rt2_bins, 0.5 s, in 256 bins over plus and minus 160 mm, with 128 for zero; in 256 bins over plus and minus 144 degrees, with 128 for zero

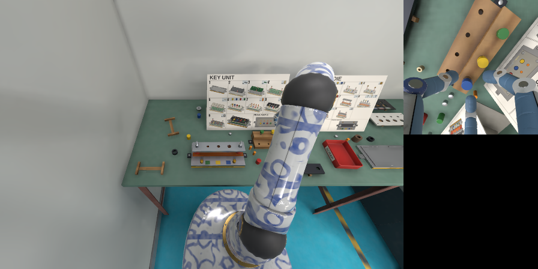R 512 -255 117, -2 1 -100, 100 3 -2, 42, tips 0 -29 146, 25 14 146, -25 15 147. Base. Camera 15 151 687, 61 0 -79, 0 -100 0

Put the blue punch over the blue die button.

0 134 106 108 128 128 128 181 128 128 128 128 128 128 128 128 128 128 128 128
